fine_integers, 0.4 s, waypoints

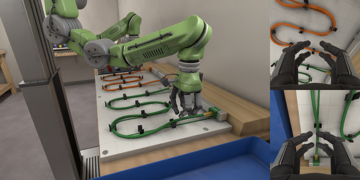R 418 -448 23, 0 0 -100, -4 100 0, 8, tips 18 -13 144, 18 11 143, -18 11 143, -18 -10 144. L 379 28 74, 0 0 -100, 97 26 0, 24, tips 19 20 147, 18 -20 146, -18 -20 147, -18 20 147. Base. Camera 150 -815 299, 24 89 -40, 96 -27 -3
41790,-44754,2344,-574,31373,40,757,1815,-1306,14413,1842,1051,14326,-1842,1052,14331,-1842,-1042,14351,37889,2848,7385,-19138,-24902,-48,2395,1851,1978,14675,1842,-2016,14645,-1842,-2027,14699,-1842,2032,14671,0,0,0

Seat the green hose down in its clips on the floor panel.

29968,-45588,1887,-822,31163,1683,2138,1815,-1907,14649,1842,1879,14613,-1842,1880,14618,-1842,-1941,14641,37925,2873,7380,-19151,-24920,-46,2386,1833,2063,14696,1842,-2006,14650,-1842,-2016,14704,-1842,2023,14676,22,0,3
